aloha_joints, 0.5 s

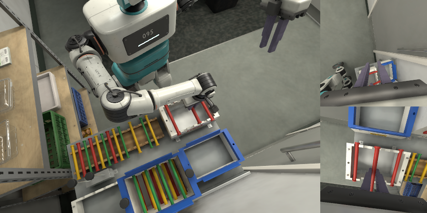R joints 99 3 -103 83 -74 79 -91, 415 49 160, -8 1 -100, -20 -98 1, 15. L joints 149 65 -117 104 -69 93 -66, 448 338 419, 34 -7 -94, 92 -20 34, 30. Torso joints 382. Base. Camera 589 -220 912, -33 18 -93, 56 82 -4
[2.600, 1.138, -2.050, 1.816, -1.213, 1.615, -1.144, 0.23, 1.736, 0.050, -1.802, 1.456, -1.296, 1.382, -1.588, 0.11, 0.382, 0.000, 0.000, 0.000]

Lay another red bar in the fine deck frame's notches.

[2.600, 1.140, -2.049, 1.816, -1.212, 1.614, -1.145, 0.23, 1.660, -0.100, -1.816, 1.239, -1.316, 1.371, -1.647, 0.00, 0.382, 0.000, 0.000, 0.000]
